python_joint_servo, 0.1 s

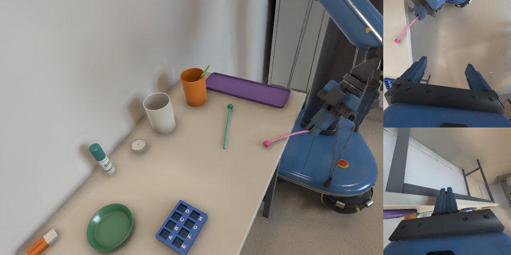R joints -52 11 54 -44 -73 107, 431 -6 785, 52 -41 -75, 62 78 0, 4. L joints -13 18 87 0 -106 13, 533 114 958, 0 0 -100, 0 100 0, 94. Torso joints 801. Camera 927 8 1294, -54 -44 -72, -51 85 -14
right.servo_j([-0.911, 0.198, 0.949, -0.773, -1.267, 1.871])
right.gripper.move(0.004)
left.servo_j([-0.222, 0.317, 1.526, 0.000, -1.843, 0.222])
left.gripper.move(0.094)
torso.move(0.801)

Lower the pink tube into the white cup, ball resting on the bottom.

right.servo_j([-0.874, 0.135, 1.156, -0.736, -1.344, 1.739])
right.gripper.move(0.000)
left.servo_j([-0.223, 0.317, 1.526, 0.000, -1.843, 0.223])
